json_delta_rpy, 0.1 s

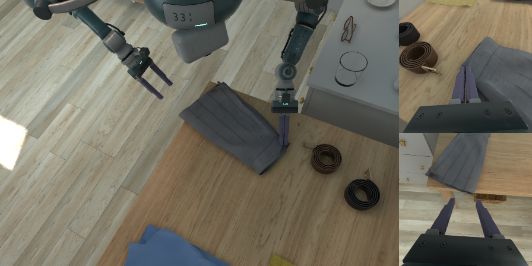R 98 -140 853, 27 58 -77, 90 -43 -1, 52. L 263 271 778, 76 1 -64, 1 -100 0, 2. Camera 749 123 1744, -47 -12 -88, -6 99 -11

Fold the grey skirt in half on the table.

{"left": {"rotation": {"roll": 0.0, "pitch": 0.0, "yaw": 0.2}, "grip": 0.00}}
